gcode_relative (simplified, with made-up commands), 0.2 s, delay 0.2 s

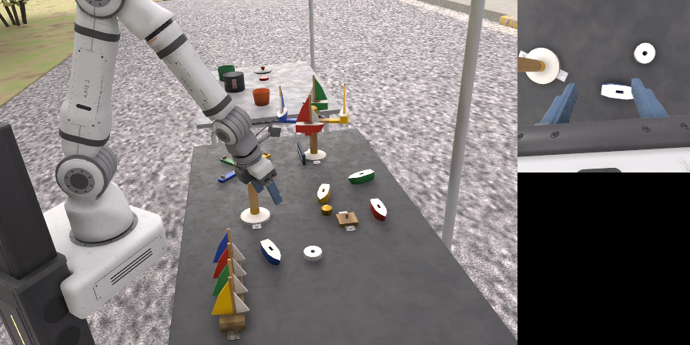R 332 -313 171, 33 -13 -93, -38 -93 -1, 70. Base. Camera -477 -873 737, 72 52 -46, 55 -83 -9

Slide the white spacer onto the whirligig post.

G91 G1 X1.6 Y-24.5 Z-17.1 A-1.0 B-3.4 C-1.8 S69.5
